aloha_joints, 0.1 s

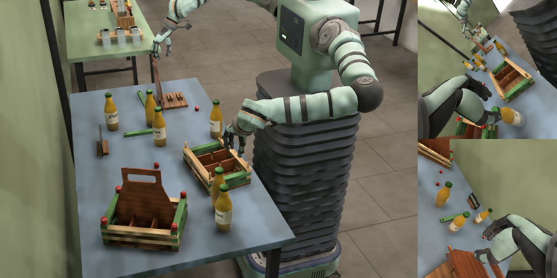R joints 40 87 -47 107 92 -52 31, 469 -372 271, -2 -1 -100, 95 30 -2, 32, tips 13 17 104, 18 62 105, 3 62 105. L joints 31 83 -40 100 137 -69 -45, 402 348 243, 0 0 -100, -27 96 0, 34, tips 13 -16 105, 18 -62 106, 4 -63 106. Torso joints 377. Base. Camera 802 1418 1019, -24 -81 -54, -96 29 -1
[0.539, 1.455, -0.691, 1.745, 2.389, -1.211, -0.785, 0.42, 0.013, -0.016, 0.105, 0.018, -0.062, 0.106, 0.004, -0.063, 0.106, 0.692, 1.516, -0.817, 1.864, 1.597, -0.916, 0.543, 0.39, 0.013, 0.017, 0.104, 0.018, 0.062, 0.105, 0.003, 0.062, 0.105, 0.377, 0.000, 0.000, 0.000]

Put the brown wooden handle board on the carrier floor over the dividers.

[0.539, 1.455, -0.692, 1.744, 2.389, -1.212, -0.784, 0.43, 0.012, -0.016, 0.105, 0.018, -0.062, 0.106, 0.004, -0.063, 0.106, 0.687, 1.546, -0.813, 1.775, 1.634, -0.920, 0.565, 0.39, 0.013, 0.017, 0.104, 0.017, 0.062, 0.105, 0.003, 0.062, 0.105, 0.377, 0.000, 0.000, 0.000]
